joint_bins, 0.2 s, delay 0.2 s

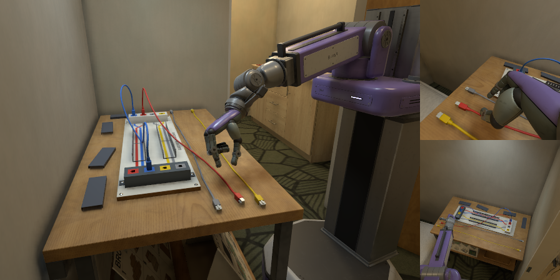R joints -8 77 14 26 -35 7, 648 169 60, 4 49 -87, 100 -9 0, 10, tips 15 27 122, 15 67 122, 6 36 87, -9 31 78, -18 32 70. Torso joints 689. Base. Camera 941 727 349, -38 -86 -35, -91 41 0

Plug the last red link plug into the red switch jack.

125 126 131 126 131 132 27 128 128 128 128 128 128 128 128 128 128 128 128 128 128 128 128 128 128 128
